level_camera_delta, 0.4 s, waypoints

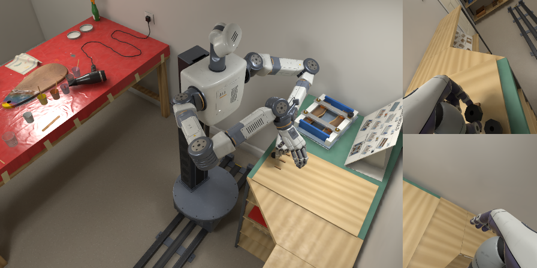R 368 1075 869, 0 100 0, 68 0 -73, 96, tips 15 -12 123, 21 106 124, 4 106 125, -13 107 122, -28 104 102. L 400 1385 1119, 0 100 -1, 22 1 98, 15, tips 15 -25 124, 15 -67 125, 6 -43 68, -10 -40 60, -21 -40 55. Base. Camera 2296, 1 74 67, 100 -1 0

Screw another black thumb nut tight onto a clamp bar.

R500500501500500500500 L627467561500500500486t501490498i501510498m500500496r500498496l500499497
